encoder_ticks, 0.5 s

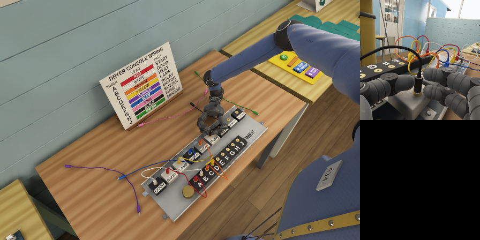R joints 55 57 -103 71 -67 80 63, 514 -386 58, -30 95 -8, 95 31 7, 12, tips 0 -20 159, 15 13 160, -15 15 160. Torso joints 894. Base. Camera 307 243 1031, 31 -52 -80, -87 -49 -2
2672,2699,881,2851,1285,2954,2762,12,0,-20,159,15,13,160,-15,15,160,894,0,0,2048

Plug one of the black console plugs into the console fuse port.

2670,2714,903,2873,1278,2942,2774,12,0,-18,158,15,16,160,-15,16,160,894,0,0,2048
